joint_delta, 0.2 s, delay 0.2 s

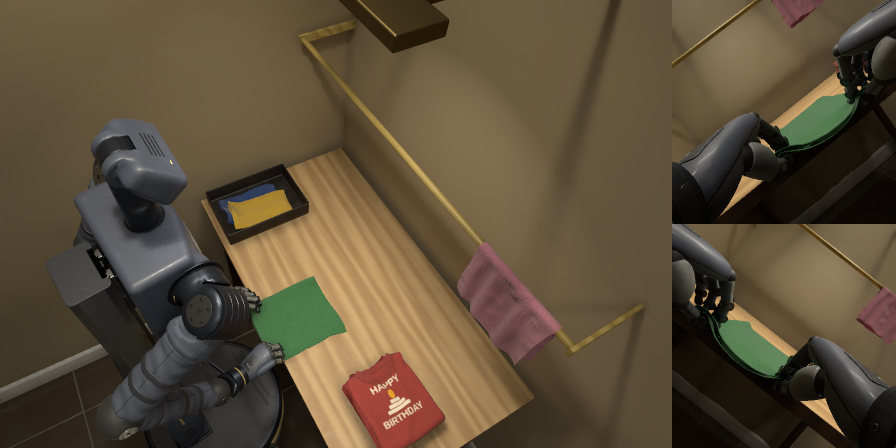R joints -55 -3 -1 98 -10 35 4, 213 -168 814, 65 6 -76, 75 7 65, 0, tips 15 37 126, 20 52 126, 4 51 127, -13 47 122, -27 48 110. L joints -28 19 -55 95 -114 -38 114, 236 -20 813, 58 -25 -78, -72 31 -63, 1, tips 16 -40 123, 21 -55 125, 4 -58 125, -13 -53 122, -28 -55 109. Torso joints 838. Base. Camera -45 -696 2248, 39 44 -81, 79 -61 4

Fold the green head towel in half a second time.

R489514486531530458478500t503524491i500487495m501492496r500500500l500500500 L488498516525522523468499t500497499i500502499m500500500r500499500l500500500 B500500500
